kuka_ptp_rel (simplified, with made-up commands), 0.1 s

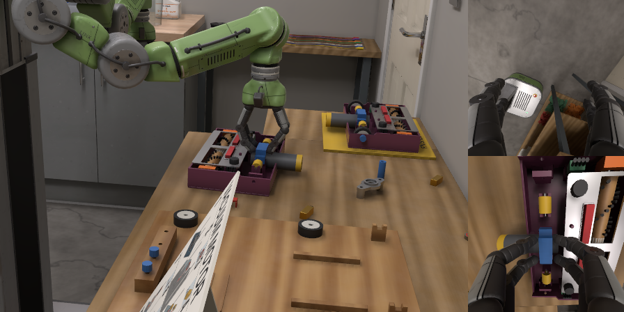R joints -25 3 43 61 128 135 -21, 498 -5 61, 2 -2 -100, -100 7 -2, 26, tips 19 -21 146, 18 21 146, -18 21 146, -18 -21 146. L joints 88 -37 74 72 126 140 -119, 90 529 85, 0 0 -100, 92 39 0, 126, tips 18 74 147, 18 -74 147, -18 -74 147, -18 74 147. Torso joints 732. Base. Camera 557 -1329 524, -9 93 -35, 99 11 4

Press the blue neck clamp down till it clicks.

R: PTP_REL {A1 -0.05, A2 -0.18, A3 1.05, A4 -0.21, A5 -0.88, A6 1.22, A7 -0.84}
R: GRIP(25.7)
